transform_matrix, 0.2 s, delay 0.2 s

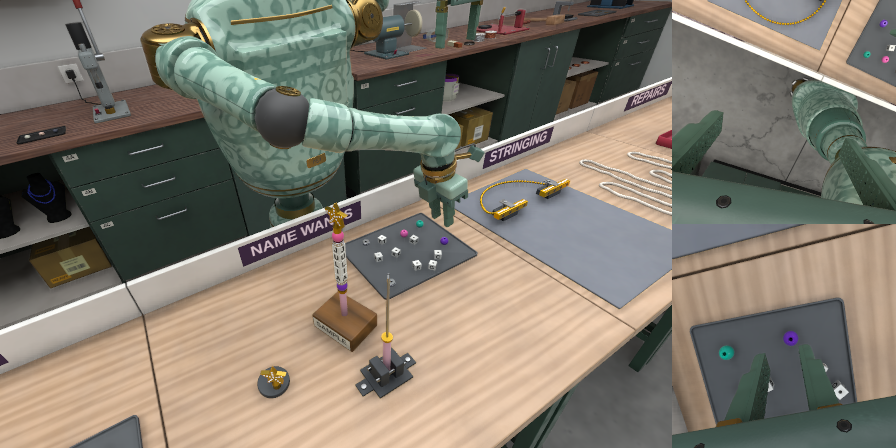R 466 111 82, 3 21 -98, 99 -14 0, 29. L 283 350 395, 0 0 -100, 0 -100 0, 110. Base. Camera 858 -472 564, -65 48 -59, 63 78 -7
right matrix: 0.140 0.990 0.027 0.466 0.968 -0.142 0.208 0.111 0.210 -0.003 -0.978 0.082; gripper: 0.029
left matrix: 1.000 0.002 0.001 0.283 0.002 -1.000 -0.001 0.350 0.001 0.001 -1.000 0.395; gripper: 0.110
base: 0.000 0.000 0.000

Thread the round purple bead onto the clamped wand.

right matrix: 0.138 0.989 0.061 0.474 0.906 -0.151 0.396 0.115 0.401 0.000 -0.916 0.055
left matrix: 1.000 0.002 0.001 0.282 0.002 -1.000 0.000 0.350 0.001 0.000 -1.000 0.395
